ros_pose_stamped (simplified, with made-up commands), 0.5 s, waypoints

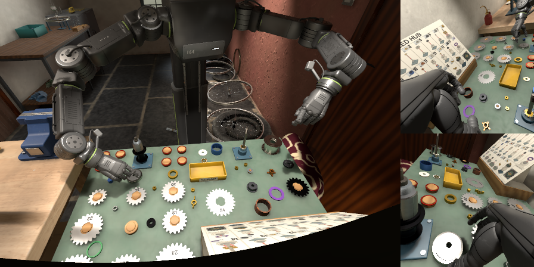R 435 -423 858, -24 24 -94, 70 71 0, 48, tips 12 -2 105, 12 81 105, 6 37 62, -8 33 55, -18 32 50. L 577 130 1041, -27 -21 -94, -62 79 1, 25, tips 13 -14 90, 13 -65 91, 5 -37 62, -9 -34 55, -18 -33 50. Base. Camera 910 -321 1404, -70 27 -66, 36 93 0
right_pose: {position: {x: 0.4346, y: -0.4230, z: 0.8580}, orientation: {x: -0.373, y: -0.911, z: -0.064, w: 0.160}}
right_gripper: {position: 0.0481}
right_thumb: {thumb_x: 0.0124, thumb_y: -0.0020, thumb_z: 0.1047}
right_index: {index_x: 0.0123, index_y: 0.0806, index_z: 0.1051}
right_middle: {middle_x: 0.0057, middle_y: 0.0369, middle_z: 0.0619}
right_ring: {ring_x: -0.0080, ring_y: 0.0333, ring_z: 0.0550}
right_little: {little_x: -0.0178, little_y: 0.0325, little_z: 0.0497}
left_pose: {position: {x: 0.5774, y: 0.1302, z: 1.0406}, orientation: {x: 0.321, y: -0.931, z: 0.054, w: 0.166}}
left_gripper: {position: 0.0247}
left_thumb: {thumb_x: 0.0129, thumb_y: -0.0136, thumb_z: 0.0902}
left_index: {index_x: 0.0132, index_y: -0.0652, index_z: 0.0914}
left_middle: {middle_x: 0.0051, middle_y: -0.0367, middle_z: 0.0622}
left_ring: {ring_x: -0.0086, ring_y: -0.0343, ring_z: 0.0552}
left_little: {little_x: -0.0182, little_y: -0.0332, little_z: 0.0499}
base: {forward: 0.0000, left: 0.0000, turn_left: 0.000}

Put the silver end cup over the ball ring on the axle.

right_pose: {position: {x: 0.4232, y: -0.4113, z: 0.8119}, orientation: {x: -0.373, y: -0.911, z: -0.064, w: 0.160}}
right_gripper: {position: 0.0480}
right_thumb: {thumb_x: 0.0124, thumb_y: -0.0019, thumb_z: 0.1047}
right_index: {index_x: 0.0123, index_y: 0.0807, index_z: 0.1051}
right_middle: {middle_x: 0.0057, middle_y: 0.0369, middle_z: 0.0620}
right_ring: {ring_x: -0.0081, ring_y: 0.0335, ring_z: 0.0545}
right_little: {little_x: -0.0174, little_y: 0.0327, little_z: 0.0492}
left_pose: {position: {x: 0.5774, y: 0.1301, z: 1.0405}, orientation: {x: 0.321, y: -0.931, z: 0.054, w: 0.166}}
left_thumb: {thumb_x: 0.0129, thumb_y: -0.0137, thumb_z: 0.0901}
left_index: {index_x: 0.0133, index_y: -0.0647, index_z: 0.0913}
left_middle: {middle_x: 0.0051, middle_y: -0.0368, middle_z: 0.0617}
left_ring: {ring_x: -0.0086, ring_y: -0.0343, ring_z: 0.0549}
left_little: {little_x: -0.0176, little_y: -0.0333, little_z: 0.0492}
